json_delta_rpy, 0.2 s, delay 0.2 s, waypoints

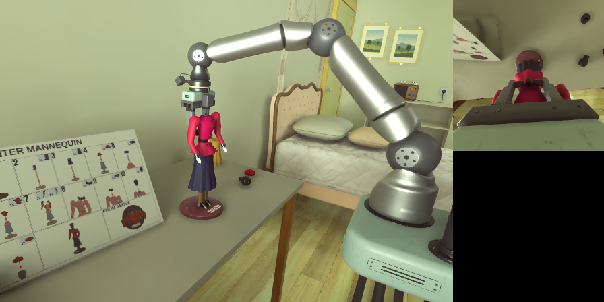R 631 101 274, 0 0 -100, -4 -100 0, 57. Base. Camera 82 854 487, 48 -83 -29, -85 -52 7

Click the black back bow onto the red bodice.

{"arm": {"position": {"x": 0.0, "y": 0.0, "z": 5.6}, "rotation": {"roll": 0.0, "pitch": 0.1, "yaw": 0.0}, "grip": 0.46}, "base": {"forward": 0.0, "left": 0.6, "turn_left": 0.0}}
